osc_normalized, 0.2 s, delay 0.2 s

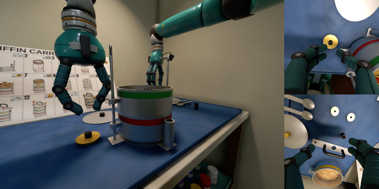R 646 -293 126, 0 0 -100, -57 82 0, 76, tips 0 -47 146, 12 46 147, -12 46 147. L 440 -3 91, 0 0 -100, 26 -97 0, 20, tips 0 19 146, 12 -18 147, -12 -19 146. Base. Head -22 9. Camera 186 -34 151, 92 -36 -16, -37 -93 0

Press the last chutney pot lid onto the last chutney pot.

[0.000, 0.000, 0.000, 0.000, 0.000, 0.000, -0.21, 0.000, 0.000, 0.000, 0.000, 0.000, 0.000, 0.000, 0.000, 0.000, 0.001, 0.002, -0.121, 0.000, 0.000, 0.000, 0.67, 0.000, 0.000, 0.000, 0.000, 0.000, 0.000, 0.000, 0.000, 0.000, 0.000, 0.000, 0.000, 0.000, 0.000]
